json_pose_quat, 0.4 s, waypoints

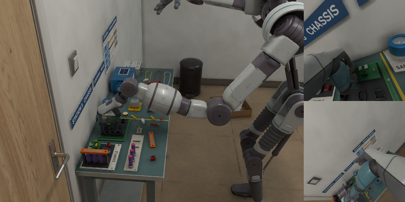R 603 26 1372, 46 73 -51, 70 -65 -30, 119, tips 21 -14 152, 30 130 154, 6 130 155. L 879 304 837, 1 1 -100, -96 -29 -1, 2, tips 24 -40 133, 27 -71 136, 8 -55 93. Base. Camera 504 1614 1807, 10 -85 -52, -99 -11 -1
{"right": {"position": [0.603, 0.026, 1.372], "rotation": [0.312, -0.825, -0.278, -0.381], "gripper": 0.119, "thumb": [0.021, -0.014, 0.152], "index": [0.030, 0.130, 0.154], "middle": [0.006, 0.130, 0.155]}, "left": {"position": [0.879, 0.304, 0.837], "rotation": [0.004, -0.804, 0.594, -0.001], "gripper": 0.002, "thumb": [0.024, -0.040, 0.133], "index": [0.027, -0.071, 0.136], "middle": [0.008, -0.055, 0.093]}, "base": [0.000, 0.000, 0.000]}

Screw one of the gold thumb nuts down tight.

{"right": {"position": [0.603, 0.025, 1.372]}, "left": {"position": [0.881, 0.302, 0.836], "rotation": [0.002, -0.541, 0.841, 0.001], "gripper": 0.000, "thumb": [0.024, -0.044, 0.132], "index": [0.028, -0.067, 0.133], "middle": [0.009, -0.054, 0.089]}}
